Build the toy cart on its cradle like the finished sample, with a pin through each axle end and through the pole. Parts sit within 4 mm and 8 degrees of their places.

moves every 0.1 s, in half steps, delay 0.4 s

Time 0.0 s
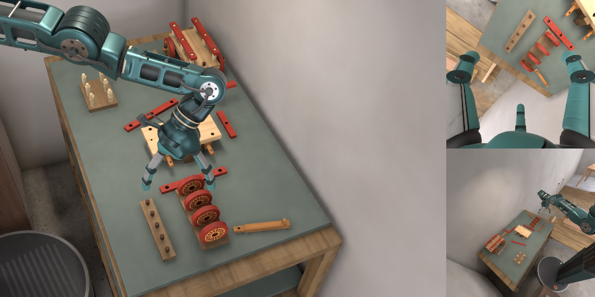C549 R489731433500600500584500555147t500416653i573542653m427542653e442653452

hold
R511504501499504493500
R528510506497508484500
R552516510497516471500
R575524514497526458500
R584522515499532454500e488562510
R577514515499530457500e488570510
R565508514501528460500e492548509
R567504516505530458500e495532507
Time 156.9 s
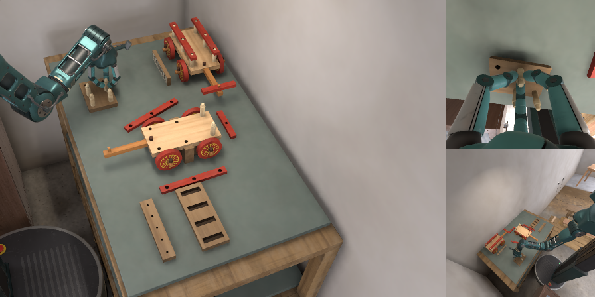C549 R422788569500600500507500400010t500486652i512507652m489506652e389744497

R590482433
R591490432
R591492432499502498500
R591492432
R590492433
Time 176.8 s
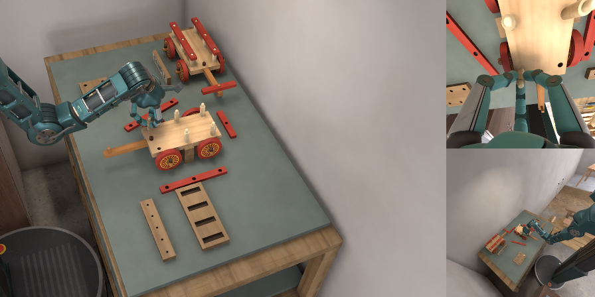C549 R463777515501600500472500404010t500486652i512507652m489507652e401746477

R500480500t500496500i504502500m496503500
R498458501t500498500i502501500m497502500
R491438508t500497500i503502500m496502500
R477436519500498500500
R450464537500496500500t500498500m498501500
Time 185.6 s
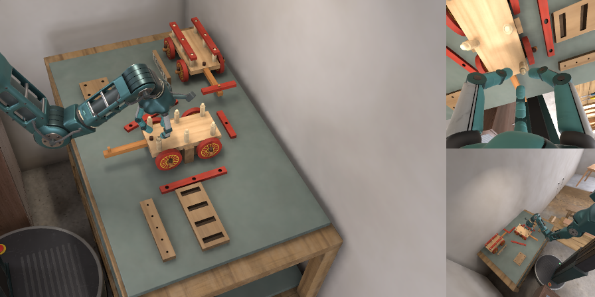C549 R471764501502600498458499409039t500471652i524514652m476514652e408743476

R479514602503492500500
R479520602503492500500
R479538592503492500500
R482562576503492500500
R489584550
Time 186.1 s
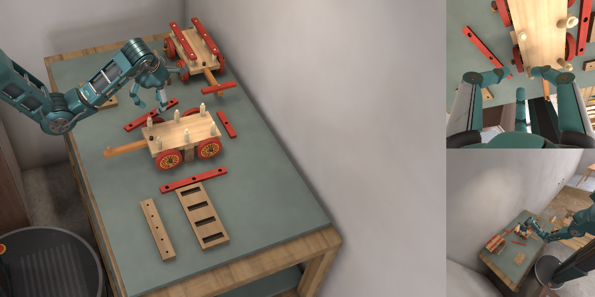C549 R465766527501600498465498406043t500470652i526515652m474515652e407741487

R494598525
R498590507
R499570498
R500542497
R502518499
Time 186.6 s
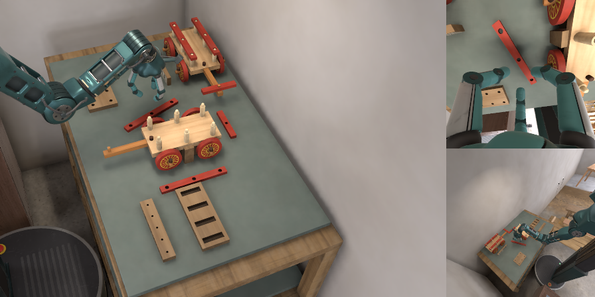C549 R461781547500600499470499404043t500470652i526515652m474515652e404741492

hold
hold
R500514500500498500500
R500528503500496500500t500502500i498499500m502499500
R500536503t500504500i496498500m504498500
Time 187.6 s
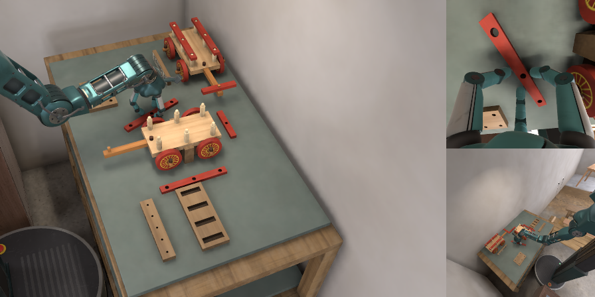C549 R461800548501600500472500404037t500473652i523513652m476514652e403742491

Rt500499500m505497500
Rt500498500
Rt500501500i498499499m501499499
Rt500506498i492496497m505497497
Rt500510497i487493495m510494495
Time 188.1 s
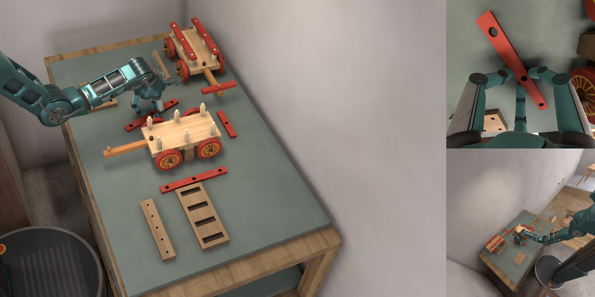C549 R461800548501600500472500404031t500476652i522513653m481511653e403742491

Rt500510496i485491493m513493493
R500496500
R500478500
R502456499m509495496
R510428490500504500500
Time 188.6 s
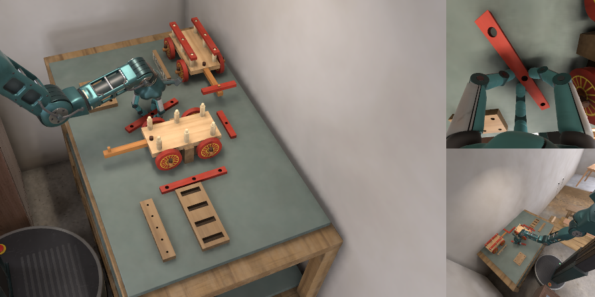C549 R461801548501600500472500404023t500482651i522513652m486508651e403742491

R521412478500510500500
R537408463497518500500
R549418450496524498500
R559426439496528498500
R562430440496528498500
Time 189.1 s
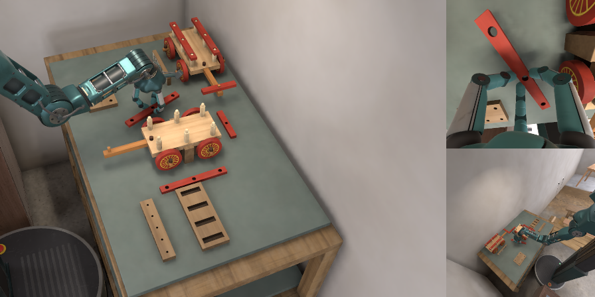C549 R463787546501600500469500405022t500483650i522513652m487508650e404741491

R559436439496528498500
R556448445496526498500
R540482460496518498500
R521516478497510500500
R507522492
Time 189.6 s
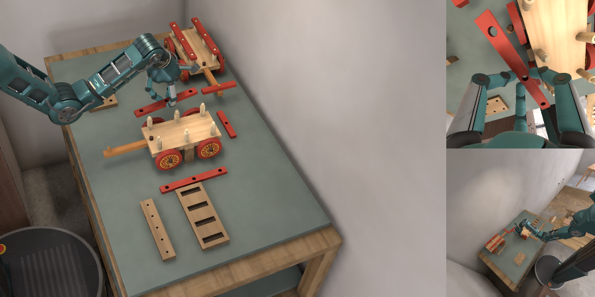C549 R477768531502600497448499415022t500483650i522513652m487508650e413737489

R502510499499500498500
hold
hold
hold
R498502501500502500500
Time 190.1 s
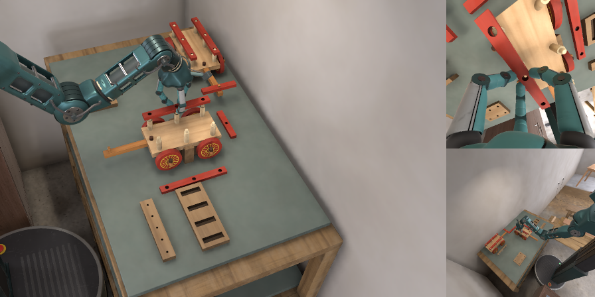C549 R482768525502600495440497420022t500483650i522513652m487508650e416736488

R500504503
R500504503498504501500
R500502503
hold
R500504500
R500508500
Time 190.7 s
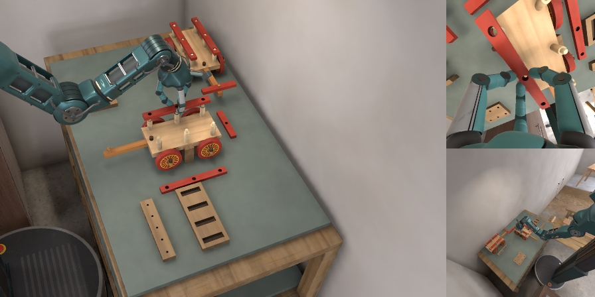C549 R482769526503600494439497421022t500483650i522513652m487508650e415736488

R499512498
R500512500
R500512500
R500512500
hold
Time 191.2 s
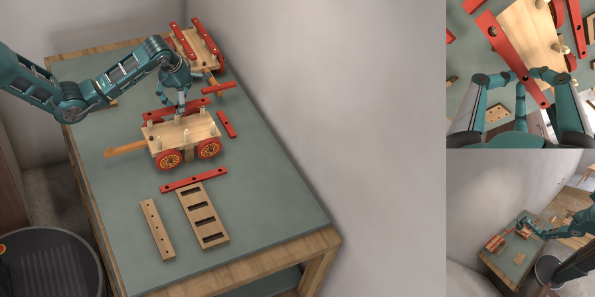C549 R482770526502600494439497421022t500483650i522513652m487508650e415736488

hold
R500500500
hold
R500500500501500502500
Rt500502499i487493495m505497497
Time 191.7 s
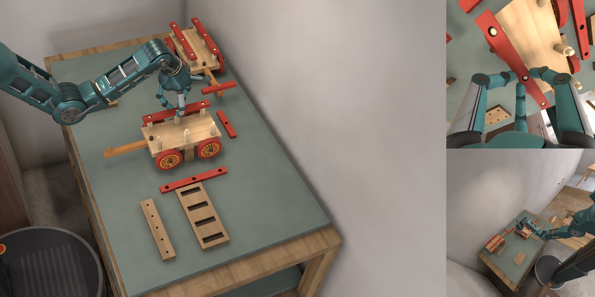C549 R482773526502600494439497421022t500483650i522513652m487508650e414736488

R502500499t500495501i495497498m497502500
R502500499501500502500t500489503i502501500m490506502
Rt500488502i503502500m488507502
R500500497t500490502i504502500m489506502
Rt500496500m494503501
R500484497i501501500m498501500
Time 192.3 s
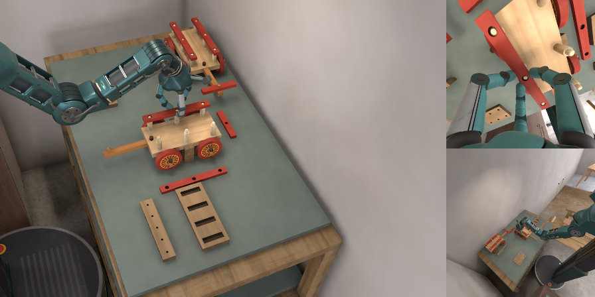C549 R482773526501600495439497421028t500478651i523513653m483510651e415736488

R502464499
R518450478502500499500
R539448450503498500500
R557452424
R565456414503498500500
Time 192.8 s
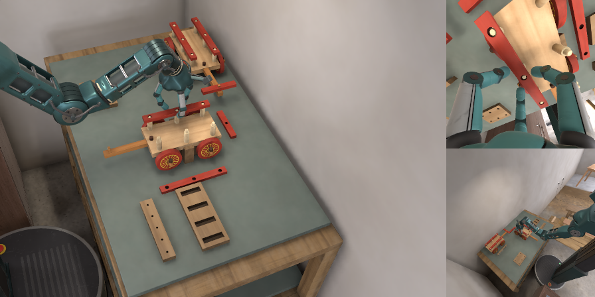C549 R483769525501600495439497421044t500470652i526515653m474515652e416736488

R566460413503498500500
R566458416503498500500
R564458417503498500500
R562458417503498500500
R552466430503498500500
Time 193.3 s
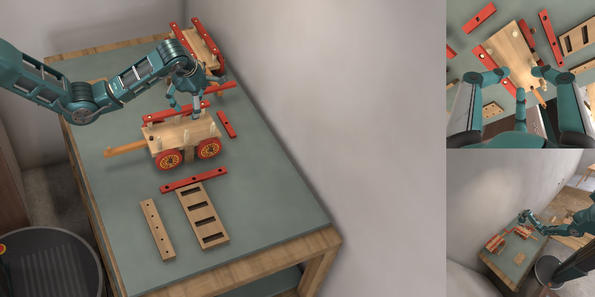C549 R496758508501600498440499420044t500470652i526515653m474515652e427729481

R540474447
R523486471500498500500
hold
R500500500
hold
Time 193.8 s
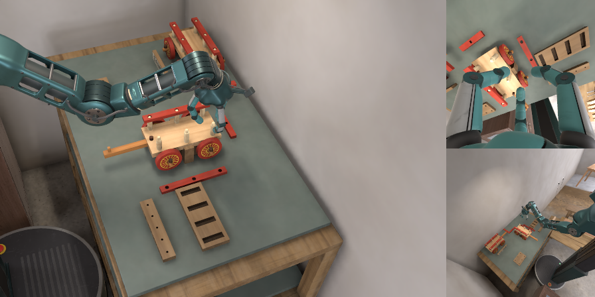C549 R510748490500600500442500419044t500470652i526515653m474515652e439717471

hold
R500504500
R500514500e500514500
R498526501e500528500
R498538501e500540500
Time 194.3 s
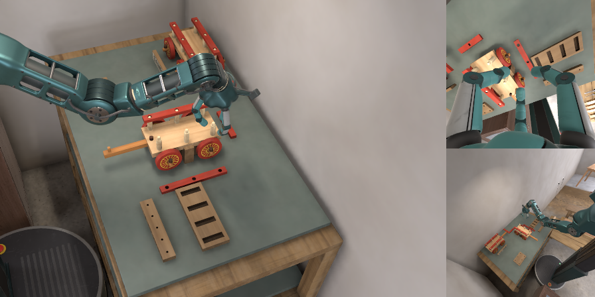C549 R511748488500600500442500418044t500470652i526515653m474515652e440716470

R501546502e500544500
R500558500e497550500
R500554500e497548500
R500548500e500544500
R500538500e502540499
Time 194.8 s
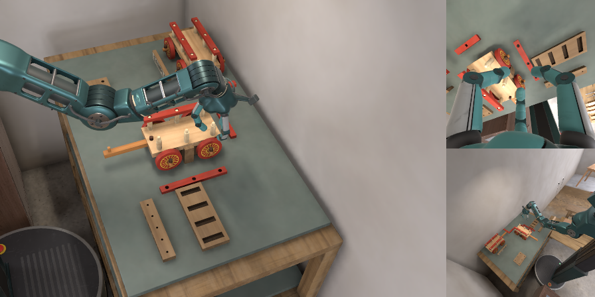C549 R511755488500600500442500418044t500470652i526515653m474515652e440723470

R500540500e500542500
R500542500e500542500
R500542500e500542500
R500538500e500542500
R500542500e500544500
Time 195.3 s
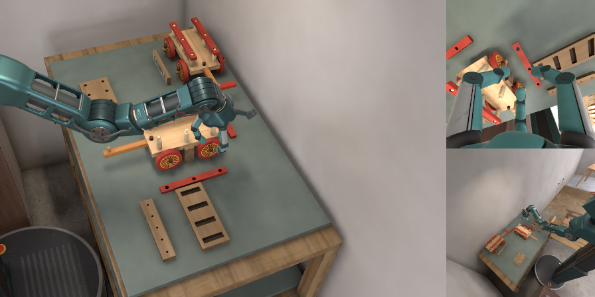C549 R511767488500600500442500418044t500470652i526515653m474515652e440734470

R500544500e500544500
R500544500e500544500
R500542500e500544500
R500544500e500544500
R500542500e500544500
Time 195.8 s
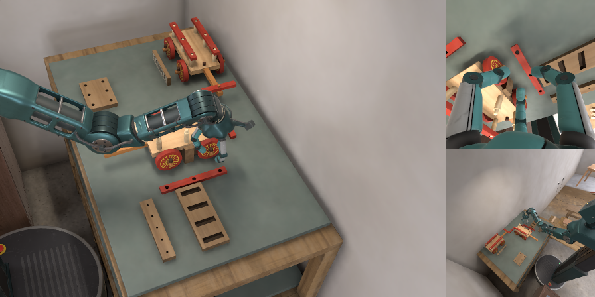C549 R511778488500600500442500418044t500470652i526515653m474515652e440745470

R500538500e502542499
R500528500e503538500
R500518500e503524500
R500506500
hold
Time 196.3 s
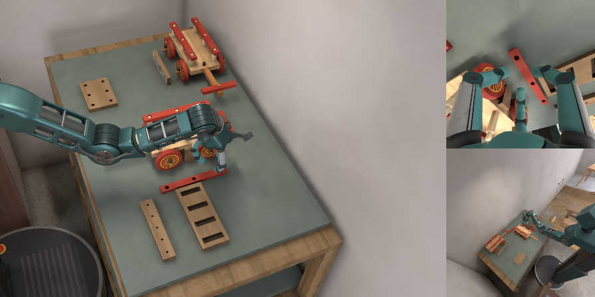C549 R511789488500600500442500418044t500470652i526515653m474515652e440756470

hold
hold
R498512501
R500524503t500502500i497498500m502499500
R500534503t500505500i495497500m504498500
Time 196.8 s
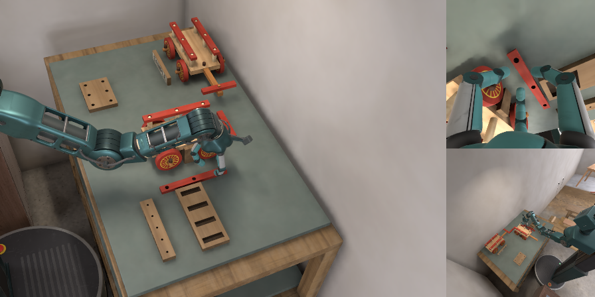C549 R511791488500600500442500418044t500470652i526515653m474515652e440759470

R500536500
R500532500t500505500i495497500m504498500
R500526500501500502500t500504500i495497500m504498500
R500516500t500504500i495497500m504498500
R500508500500500500500t500502500i499500499m504498500
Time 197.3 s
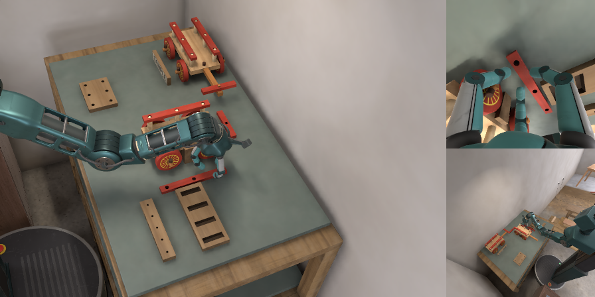C549 R511797488500600500442500418036t500474652i522513653m477514652e439761471

Rt500499500m505497500
hold
Rm506497500
Rt500501500m502499499
Rt500505498i493496497m507496496
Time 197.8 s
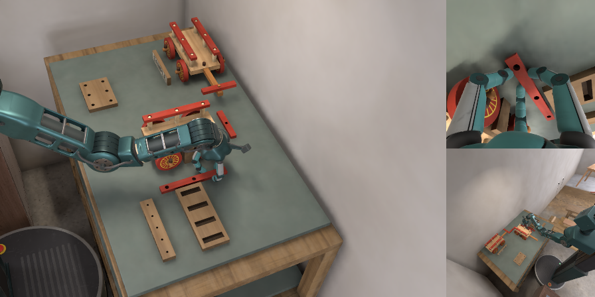C549 R511800489500600500442500418030t500477653i521512653m480511653e438762470

Rt500509497i488493495m511494494
Rt500511496i485491493m514492493
hold
R500498500
R500482500
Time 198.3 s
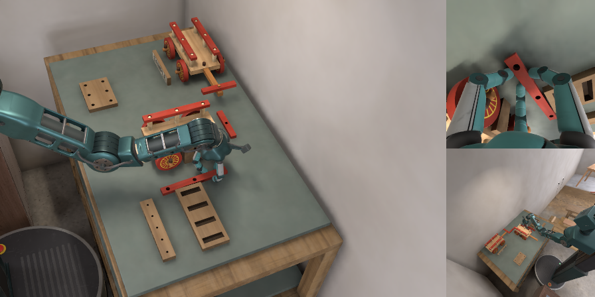C549 R511801488500600500442500418026t500479651i521512652m484509652e438762470

R500458500
R499428506
R496408514
R491400530499502498500
R486406547
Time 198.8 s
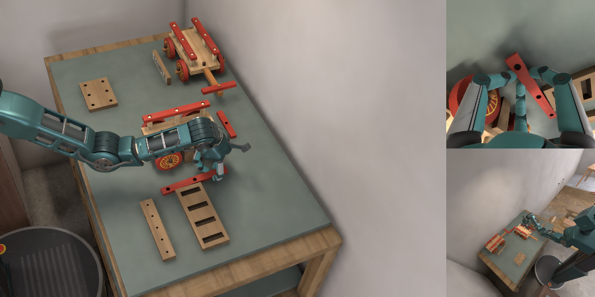C549 R511797489500600500442500418021t500484650i522513653m487507651e439761470

R482416563497504500500
R479426573497504500500
R477440577497506500500
R478456574
R485488551
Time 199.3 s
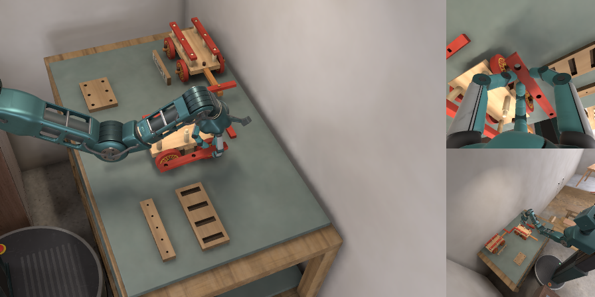C549 R509774497501600499441500419021t500484650i522513653m488507651e444753476

R493516526500502500500
R498522507
hold
R500502500
hold
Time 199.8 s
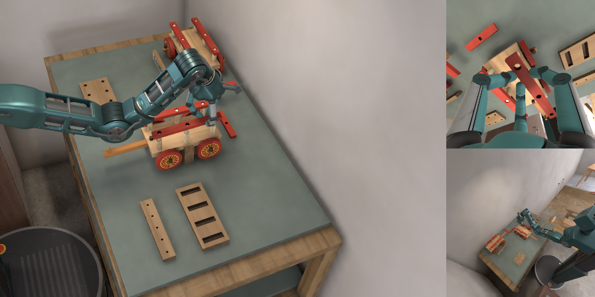C549 R504767512501600498438499421021t500484650i522513653m488507651e443750486

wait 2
R500500500497500500500
R500502500
R498502501496500501500
R498504501494500502500
R498502501494500502500
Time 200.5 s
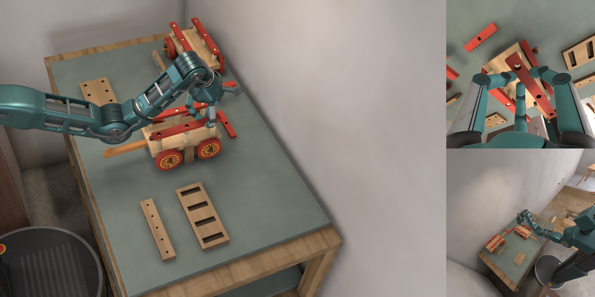C549 R504768512501600498438499422021t500484650i522513653m488507651e443751486

R500504500494500502500
R500502500
R500502500
R500504500
R500510500
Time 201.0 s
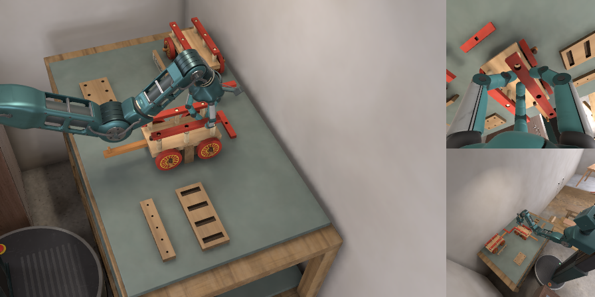C549 R504769513500600494438495422021t500484650i522513653m488507651e443751488

R500512500
R500512500
R500512500
R500512500
hold
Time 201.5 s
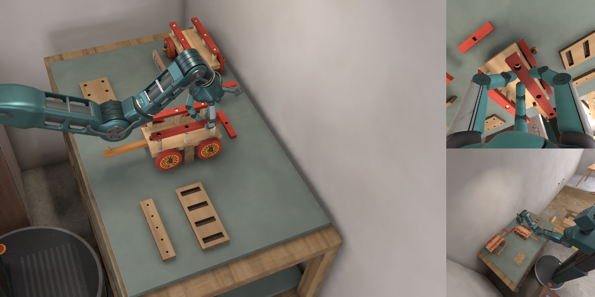C549 R504770512500600492438494422021t500484650i522513653m488507651e442751488

hold
hold
hold
R499500498501500502500t500503498m508495495
Rt500498500i490494496m502499498
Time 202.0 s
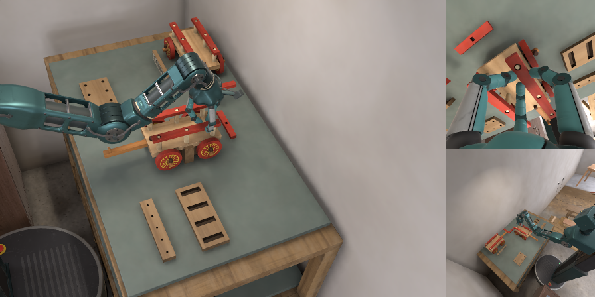C549 R504773513500600492438494422021t500484650i522513653m488507650e442752488

Rt500491502i498499499m492504501
R502500499t500487502i503502499m487507502
R500502497t500488502m487508502
R502498496i504502500
R500482497t500498501i502501501m497502501
R504462502502500499500t500497500i503502500m497502500
R518450513505502491500t500492500i507504500m493504500
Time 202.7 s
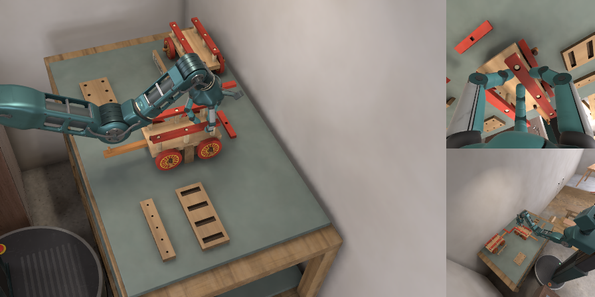C549 R504773512499600493438494422035t500473652i523514652m479512652e442752487

R536450525508504481500t500487500i512507500m489507500
R553466537509506472500t500484500i515508500m486508500
R564484544511506468500t500483500i516509500m485509500
R567496548512508467500t500483500i516509500m484509500
R569498547511508466500t500483500i516509500m484509500
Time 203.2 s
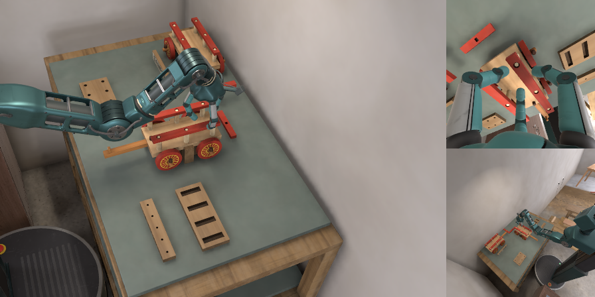C549 R507765513503600495437498422054t500464653i530517652m469518653e444748488

R566504547511508466500
R566512544511508466500
R558542540511508468500
R546570532510506474500
R526594520505502483500
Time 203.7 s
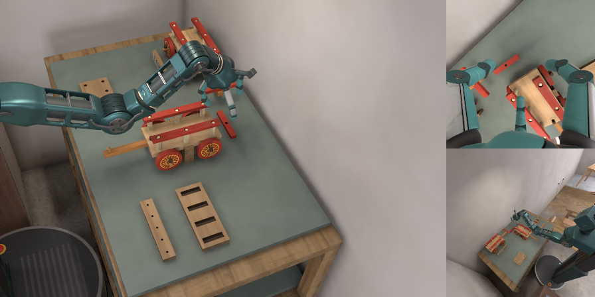C549 R524762525530595503435522427108t500437653i554531653m446531653e443747493

R512596508
R501580502500500497500
R500554500
R499528498
hold
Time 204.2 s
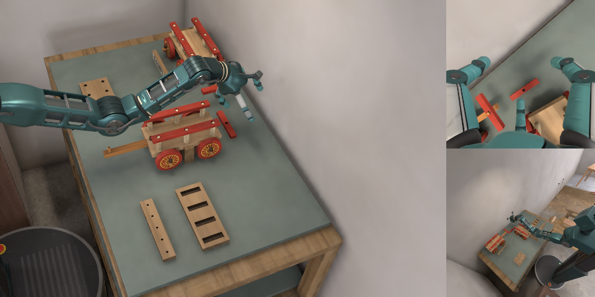C549 R536776533549587507438540432115t500434653i557533653m443533653e438755494

hold
R500500500
R500502500
R501512502
R501522504
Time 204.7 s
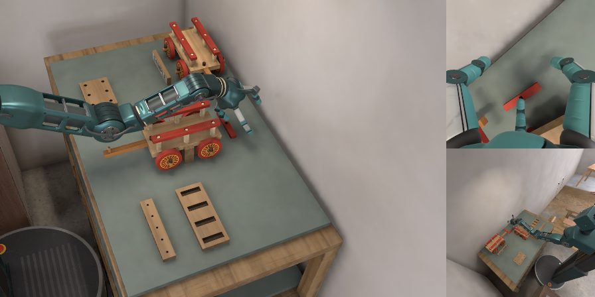C549 R536786533549587507438541432115t500434653i557533653m443533653e437758493

R501526504
R501524502
R505514491
R508510478
R513510469m497501500
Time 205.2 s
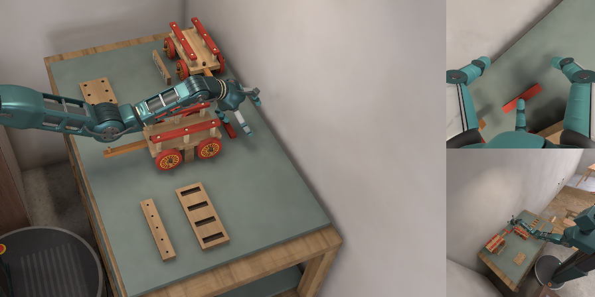C549 R536789534549587507438541432115t500434653i557533653m443533653e436758493

R517510461498502501500
R519508457m497502500
R518508455496500501500m496502500
R516508456496500501500
R519508457m496502500
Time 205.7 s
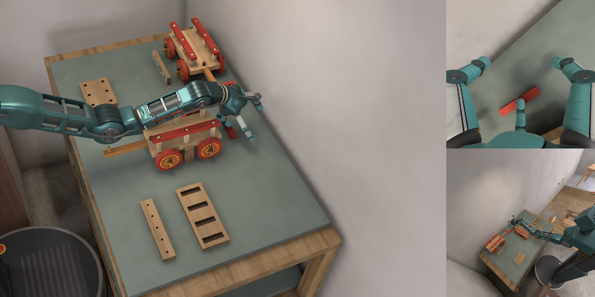C549 R538790529549587508438541433114t500434653i557533653m445532653e438757491

R519510457497502500500
R519510457m496502500
R516510456496500501500
R518510455496500501500
R519508457
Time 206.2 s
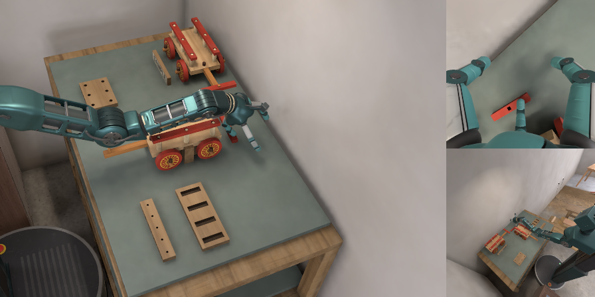C549 R543790518548588506437539433115t500434653i557533653m443533653e441755486

R520502458m500500499
R517498461498502501500m502499500
R514498460
R507500461497502503500
R500502459495504504500
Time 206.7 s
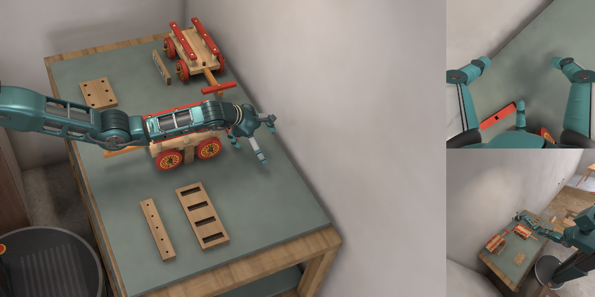C549 R547792508547588504436537433117t500434653i557533653m440535652e444752481

R490500459494504505500
R483500460492506506500
R481502461492506506500
R481502464492506506500
R483502463491506508500
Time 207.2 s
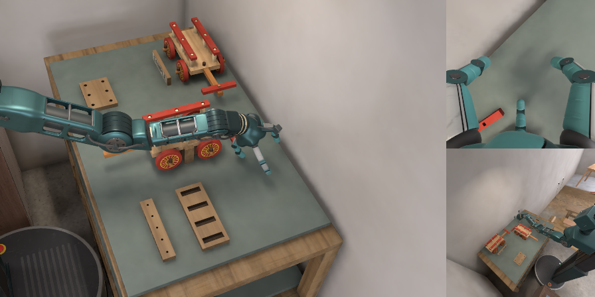C549 R548792497545590500433533433116t500434653i557533653m442534653e445750477

R483504463491506508500
R483502463493506508500
R483502463493504508500
R486500470494504505500
R490502478495504504500
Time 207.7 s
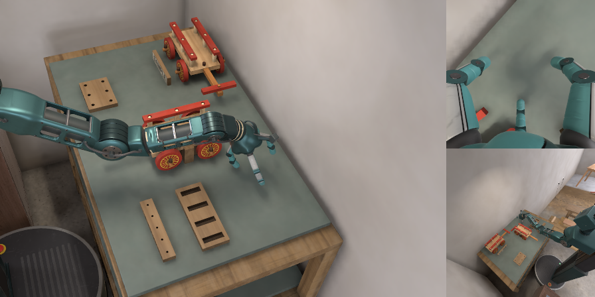C549 R543792487539592491428525435116t500434653i557533653m442534653e443754474

R494502489
hold
hold
R502480496496498498500t500502500i498499500m502499500
R505464491487492497500t500508500i493496500m507496500
